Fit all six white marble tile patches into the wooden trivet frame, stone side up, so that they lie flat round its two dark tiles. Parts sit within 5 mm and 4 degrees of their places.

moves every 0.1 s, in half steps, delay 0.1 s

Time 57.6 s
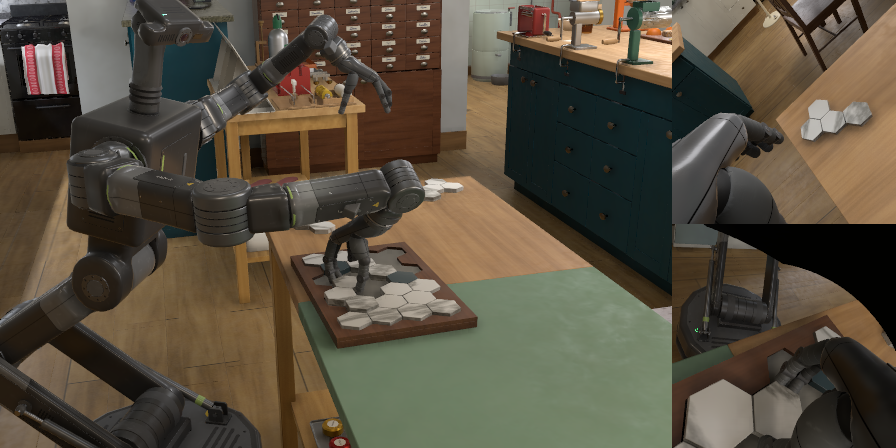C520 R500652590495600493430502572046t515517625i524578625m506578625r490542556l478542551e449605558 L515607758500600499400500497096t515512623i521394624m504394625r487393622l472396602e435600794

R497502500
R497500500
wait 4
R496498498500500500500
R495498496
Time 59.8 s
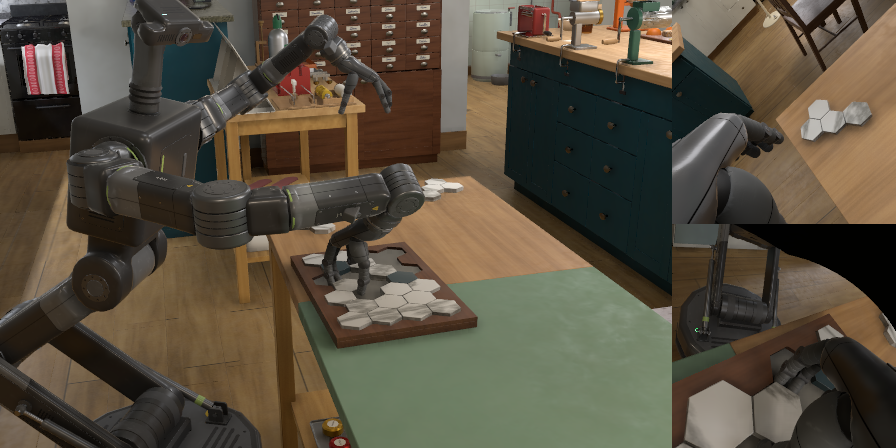C520 R499653590495600493430501572052t515513625i524581626m506579624r490542556l478542551e449606558 L515607758500600499400500497096t515512623i521394624m504394625r487393622l472396602e435600794

Rt500495499i500502499m500512501r500498506l501498505
Rt500499500i500501500m500512501l501499503
R497500500t500499500i500502500m500514501l501499506
R497488500m500513501r500500502
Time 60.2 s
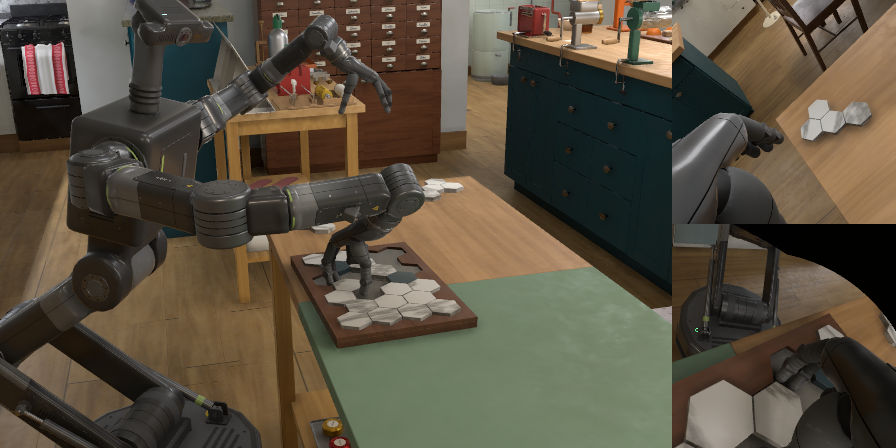C520 R499653590495600493431502572062t515507624i524584625m506585624r490540561l478540555e449606558 L515607758500600499400500497096t515512623i521394624m504394625r487393622l472396602e435600794

R496474501m500511501r500500502l500499504
R494456509502502499500m500500501r500500502l500500502
R495450524502506499500m500492500r500500502l500500501
R491458559500516497500m500490500r500500502e501480502
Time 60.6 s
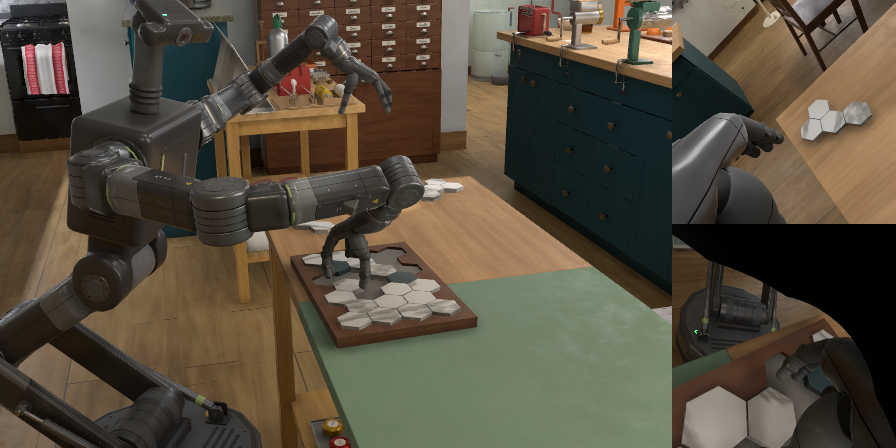C520 R499648591495600493431501572070t515507624i524586625m506597626r490540564l478539559e449604558 L515607758500600499400500497096t515512623i521394624m504394625r487393622l472396602e435600794

R485474595500526497500e501486502
R480486616502530496500e501496502
R479494621502532496500e505502506
R480498623502534496500e509502513
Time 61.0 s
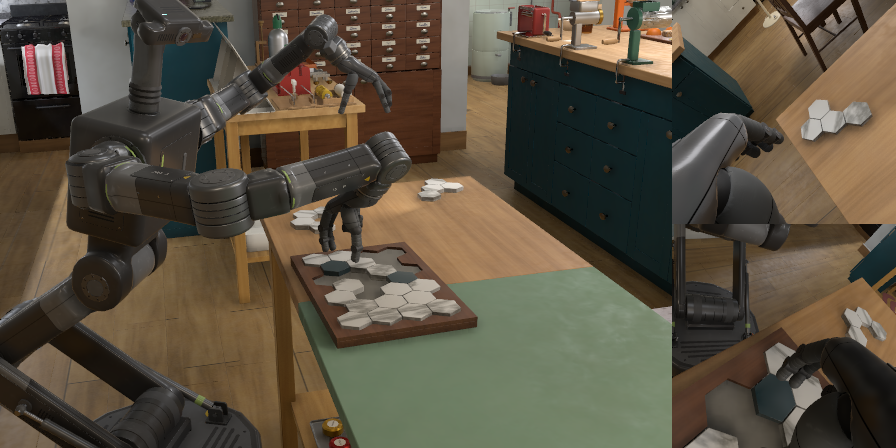C520 R496642612496600494445503584066t515506624i524586625m506587626r490540566l478539559e449601558 L515607758500600499400500497096t515512623i521394624m504394625r487393622l472396602e434600794

R480498626504534495500e514500519
R480500626504534495500e518496524
R481500624505534496500e521492532
R480498623505534496500
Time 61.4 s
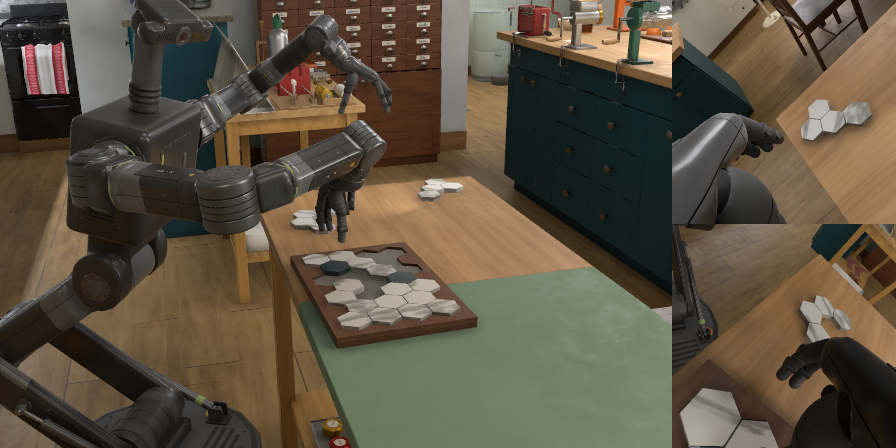C520 R493642635498600495465504594066t515506624i524586625m506587626r490540566l478539559e451600562 L515607758500600499400500497096t515512623i521394624m504394625r487393622l472396602e435600794

R480498623504534495500
R480500623504534495500e529480553
R481500620505532496500e528472563
R483510603505528496500
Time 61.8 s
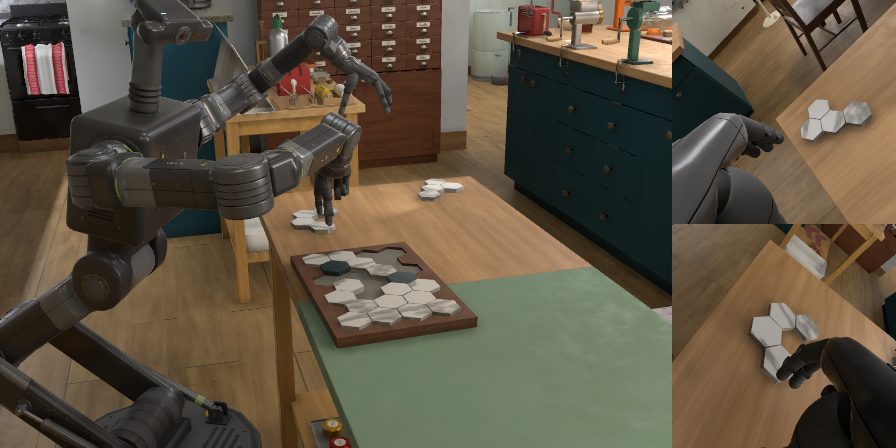C520 R489642661499600497489502599066t515506624i524586625m506587626r490540566l478539559e457597571 L515607758500600499400500497096t515512623i521394624m504394625r487393622l472396602e435600794

R487520584503522498500
R491530549503514498500
R495530521
R498520504502502499500
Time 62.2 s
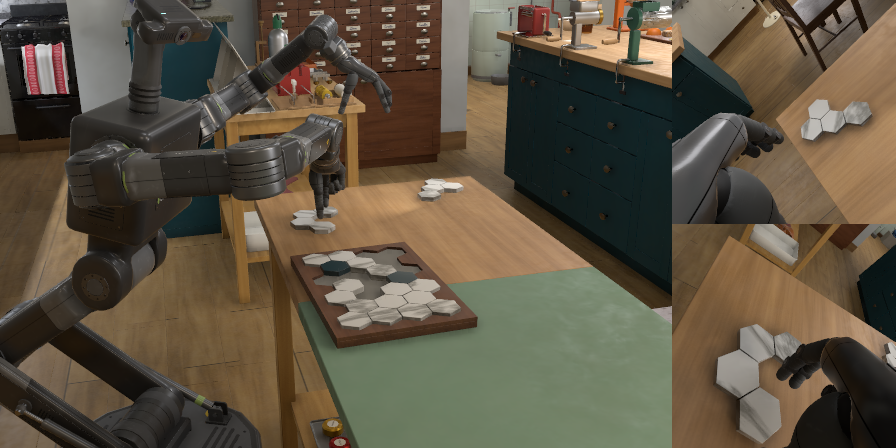C520 R486647680500600499506501600066t515506624i524586625m506587626r490540566l478539559e461595582 L515607758500600499400500497096t515512623i521394624m504394625r487393622l472396602e435600794

hold
hold
hold
R499510498
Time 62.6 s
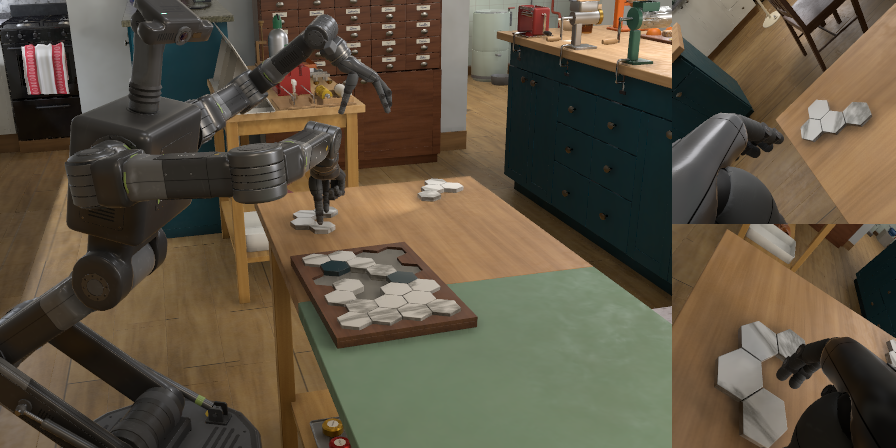C520 R486649680500600500506500600066t515506624i524586625m506587626r490540566l478539559e461596582 L515607758500600499400500497096t515512623i521394624m504394625r487393622l472396602e435600794

R500520500500502500500t500503500i500498500m500497500
R500524500t501506500e504508505
R500524500t500503500m500498500e502508503
R499520498e502510503
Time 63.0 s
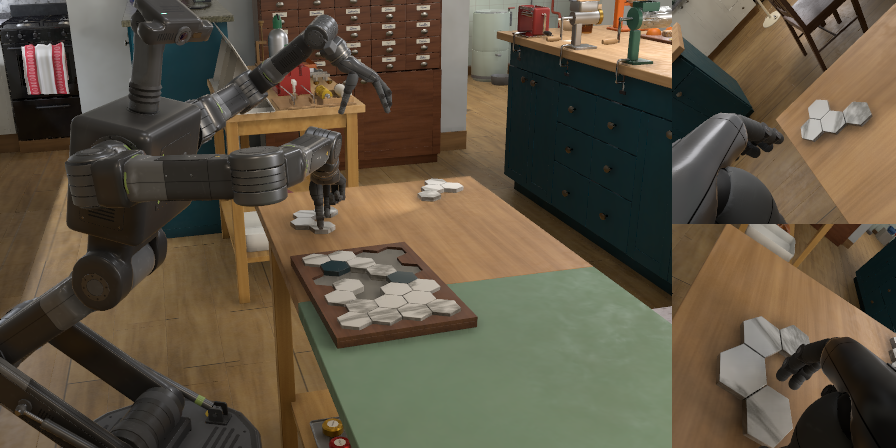C520 R487653680500600500507500600060t515510624i524585625m506585626r490540566l478539559e462598583 L515607758500600499400500497096t515512623i521394624m504394625r487393622l472396602e435600794

R497514500t500499500e501508502
Re501506502
hold
hold
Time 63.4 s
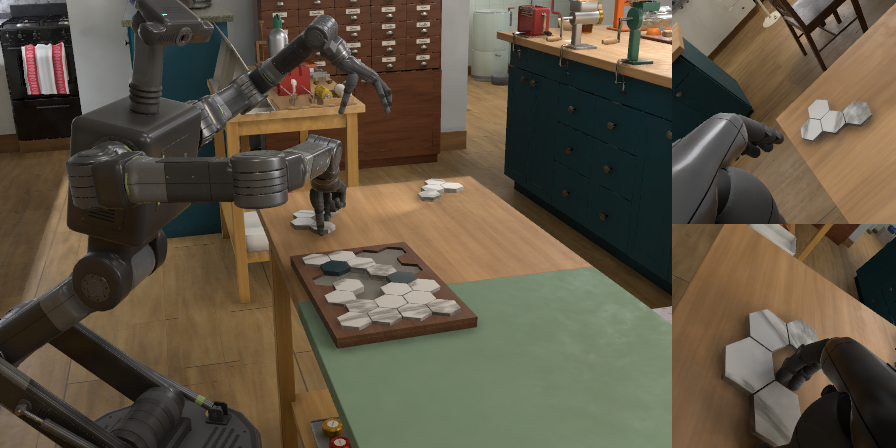C520 R487656680500600500507500600060t515510624i524585625m506585625r490540566l478539559e462599583 L515607758500600499400500497096t515512623i521394624m504394625r487393622l472396602e435600794

Rt500503500i500497500m500497500
Rt500509500i500492500m500491500
Rt500512500i500488500m500488500
Rt500508500i499497500m500497499
Rt501518497i499494499m500494498r500501498l501500498
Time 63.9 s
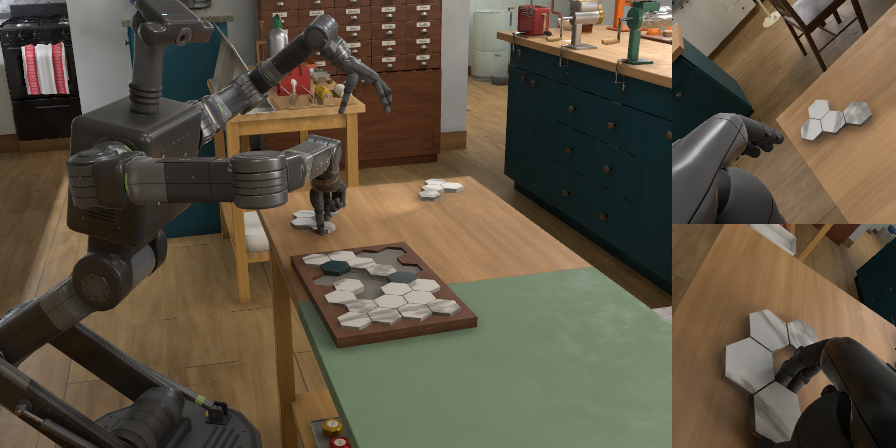C520 R487656680500600500507500600049t515514624i524578626m506579626r490540566l478539559e462599583 L515607758500600499400500497096t515512623i521394624m504394625r487393622l472396602e435600794

R498500497t502530493i498488498m500488496r500500497
R499498498t503532492i499485498m500486496l501500497
R499488498t503533491i499482497m500483495r500500497
R497476500m499482495r500500497l501500498
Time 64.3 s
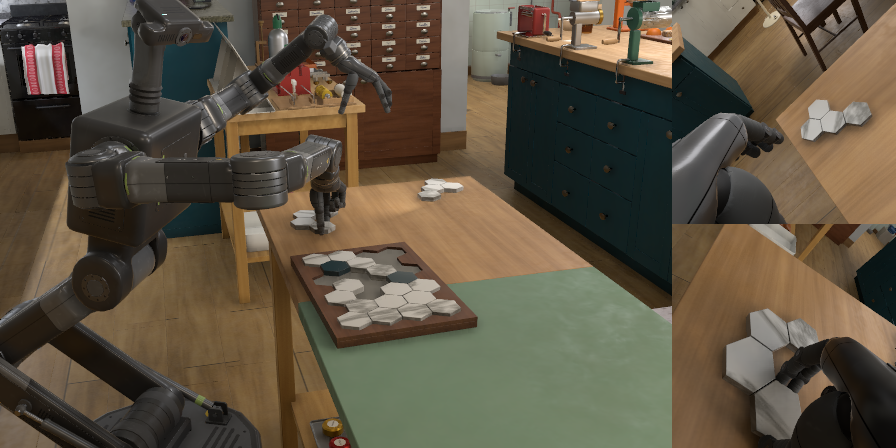C520 R487656680500600500507500600047t515517624i524579625m506579625r490540563l479539557e462599583 L515607758500600499400500497096t515512623i521394624m504394625r487393622l472396602e435600794

R497458500l500500498
R497444500r500500497l500500498
R497442500e497472502
R499458498m500483495r500501497l500501498e497478502
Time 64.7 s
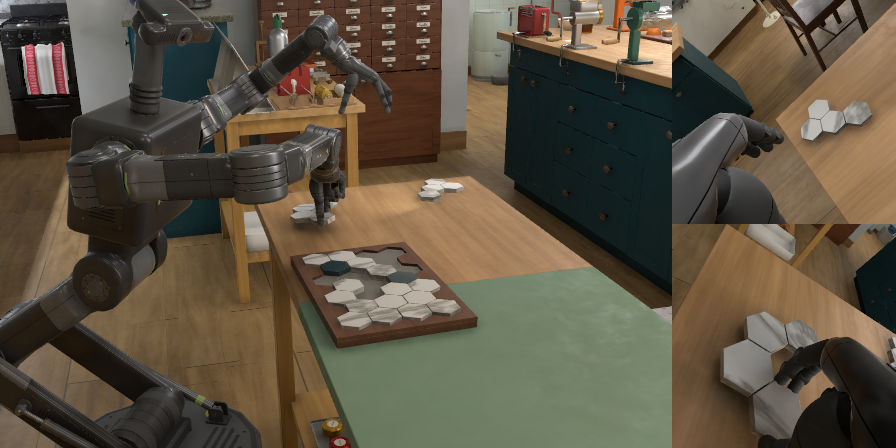C520 R487647680500600499507501600046t515517624i524578626m506578625r490540560l479539554e461594583 L515607758500600499400500497096t515512623i521394624m504394625r487393622l472396602e435600794

R499476498e500488503
Re501498502
R497496500503500500500r500501499l500501498
R497494500
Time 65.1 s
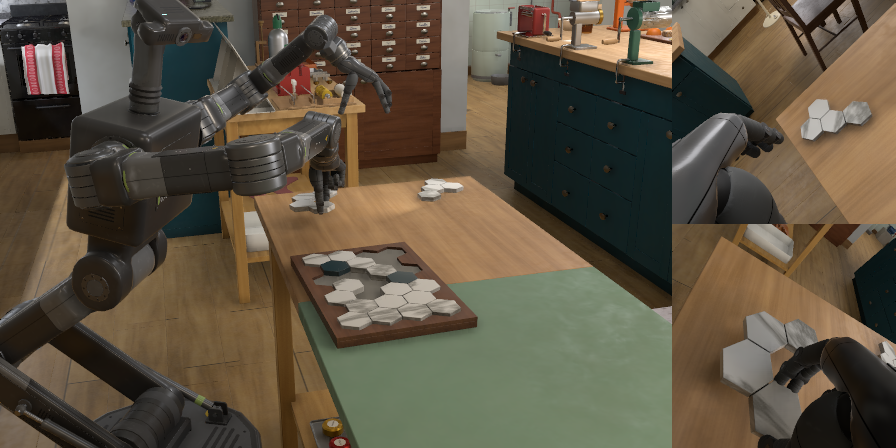C520 R487644680500600499507501600046t515517624i524578626m507578625r490541558l479540553e461593583 L515607758500600499400500497096t515512623i521394624m504394625r487393622l472396602e435600794

R498494497
R498492487501510502500r499501499l500501499
R499490471501522502500
R500486453503536500500
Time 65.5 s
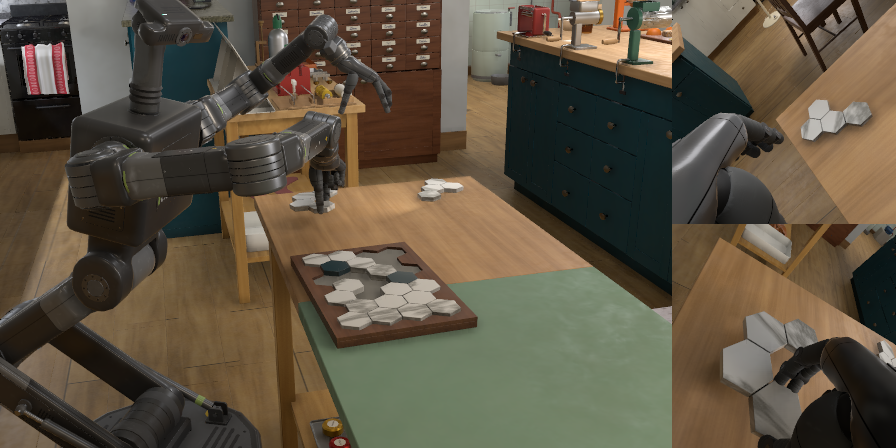C520 R487643679500600500510500600046t515517624i524578626m507578625r490542557l478541551e460592582 L515607758500600499400500497096t515512623i521394624m504394625r487393622l472396602e435600794

R501484440503548500500e466452446
R500486431501558502500
R501488426501562502500
R501494423501562502500
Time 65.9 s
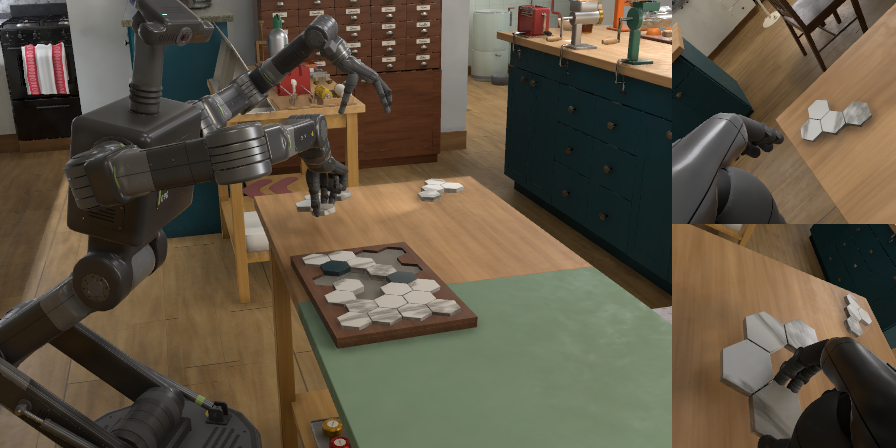C520 R487641666499600501547500588046t515517624i524578626m507578625r490542556l478542551e451580568 L515607758500600499400500497096t515512623i521394624m504394625r487393622l472396602e435600794

R501496420501564502500
R501498423500564503500
R501496426500564503500
R501496423500564503500e470478479
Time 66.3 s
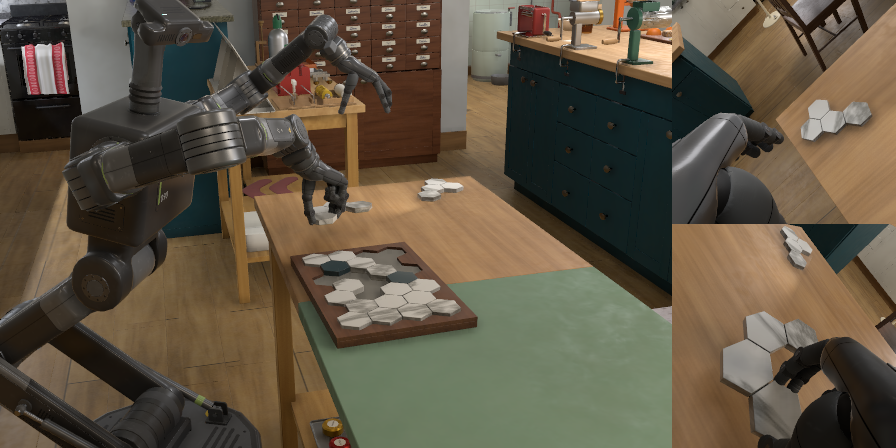C520 R488641651499600501578500563046t515517624i524578626m507578625r490542556l478542551e445576561 L515607758500600499400500497096t515512623i521394624m504394625r487393622l472396602e435600794

R501496423500564503500
R501498423500564503500
R501496423498564501500
R501496423498564501500
